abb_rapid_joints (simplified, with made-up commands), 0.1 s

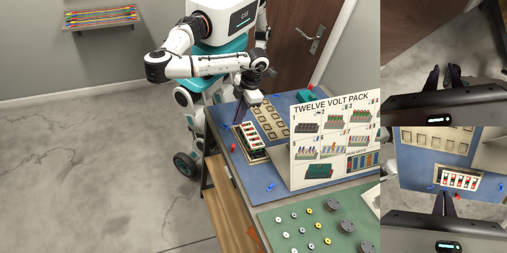R joints 108 67 -101 117 98 -98 -10, 379 -330 968, -5 -9 -99, 85 -52 0, 5. L joints -1 37 -75 57 -159 23 -87, 110 330 369, 0 0 -100, 57 -82 0, 30. Torso joints 347. Base. Camera 689 -947 1672, -45 50 -74, 74 67 0
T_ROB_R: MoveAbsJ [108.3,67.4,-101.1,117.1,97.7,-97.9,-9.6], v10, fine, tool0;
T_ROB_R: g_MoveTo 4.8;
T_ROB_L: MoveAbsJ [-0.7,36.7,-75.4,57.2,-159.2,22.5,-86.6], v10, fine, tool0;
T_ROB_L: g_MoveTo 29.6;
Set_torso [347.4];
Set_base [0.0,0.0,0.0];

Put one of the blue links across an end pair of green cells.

T_ROB_R: MoveAbsJ [106.4,61.6,-100.7,114.8,97.9,-96.1,-4.7], v300, fine, tool0;
T_ROB_R: g_MoveTo 0.0;
T_ROB_L: MoveAbsJ [-0.8,36.7,-75.2,57.3,-159.5,22.6,-86.5], v10, fine, tool0;
